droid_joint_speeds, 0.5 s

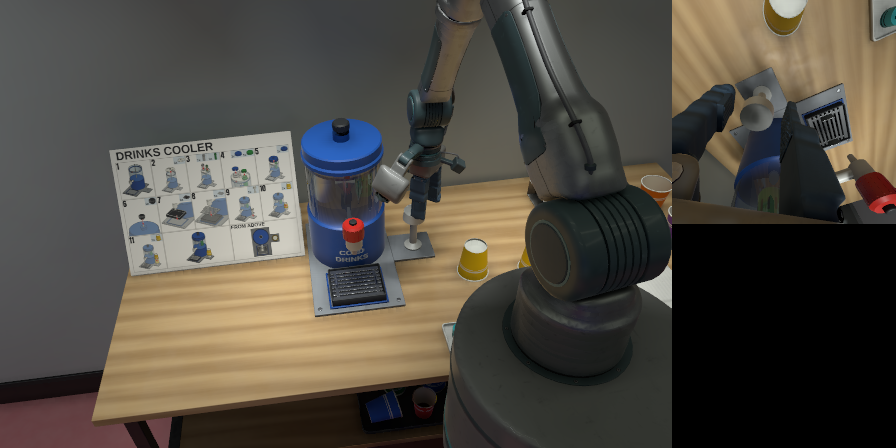R joints 4 45 111 9 27 -49, 521 -14 144, -6 7 -100, -60 80 9, 58. Torso joints 254. Base. Camera -355 441 936, 74 -22 -64, -33 -94 -6

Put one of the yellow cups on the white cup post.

[0.24, 0.00, 0.14, 0.03, -0.01, 0.73, 0.18, 0.000, 0.000, 0.000, 0.000]
